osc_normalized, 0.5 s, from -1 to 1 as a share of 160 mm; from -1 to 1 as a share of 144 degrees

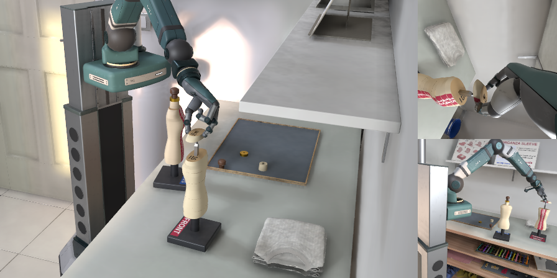R 726 -289 327, 22 -60 -77, 95 30 4, 21, tips 15 22 124, 15 71 125, 6 44 66. Base. Camera 1542 -1178 861, -60 68 -42, 74 67 3

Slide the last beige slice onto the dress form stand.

[0.001, -0.005, -0.055, -0.005, 0.004, 0.005, 0.88, 0.000, 0.000, 0.000, 0.000, 0.000, 0.000, 0.000, 0.000, 0.000, 0.000, 0.000, 0.000]
